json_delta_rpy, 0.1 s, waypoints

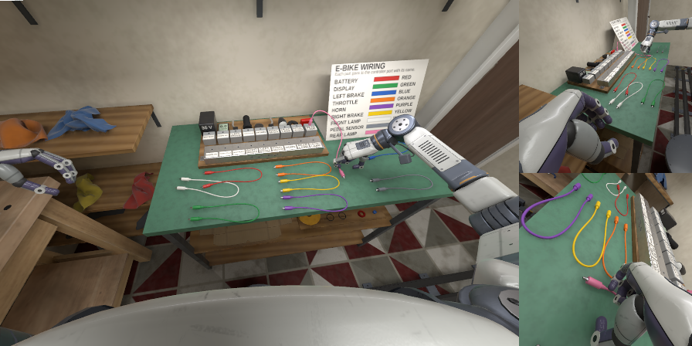R 548 -369 5, 6 -1 -100, 12 99 0, 28, tips 16 17 107, 16 76 108, 6 44 75, -10 40 66, -22 39 60. L 390 479 183, -25 -49 -84, -75 64 -15, 24, tips 15 -28 124, 21 -66 125, 4 -66 125, -12 -67 122, -27 -69 109. Base. Camera 125 -4 540, 61 -3 -79, -5 -100 0

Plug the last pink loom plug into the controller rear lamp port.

{"right": {"position": {"x": -6.5, "y": 10.9, "z": 48.4}, "rotation": {"roll": 0.4, "pitch": 7.2, "yaw": 1.4}, "thumb": {"thumb_x": -0.1, "thumb_y": -0.2, "thumb_z": 0.0}, "index": {"index_x": -0.5, "index_y": -0.1, "index_z": 0.0}, "middle": {"middle_x": 0.0, "middle_y": 0.1, "middle_z": 0.0}, "ring": {"ring_x": 0.0, "ring_y": -0.1, "ring_z": 0.0}, "little": {"little_x": 0.2, "little_y": 0.0, "little_z": 0.1}}, "left": {"position": {"x": 0.1, "y": -0.7, "z": 0.2}, "rotation": {"roll": 0.5, "pitch": -0.1, "yaw": 0.4}, "grip": 0.24, "thumb": {"thumb_x": 0.1, "thumb_y": 0.0, "thumb_z": 0.0}, "index": {"index_x": 0.0, "index_y": -0.2, "index_z": -0.7}, "middle": {"middle_x": 0.0, "middle_y": 0.7, "middle_z": 0.5}, "ring": {"ring_x": 0.0, "ring_y": 0.1, "ring_z": 0.0}, "little": {"little_x": 0.1, "little_y": 0.2, "little_z": 0.0}}, "base": {"forward": 0.1, "left": -0.5, "turn_left": 0.0}}
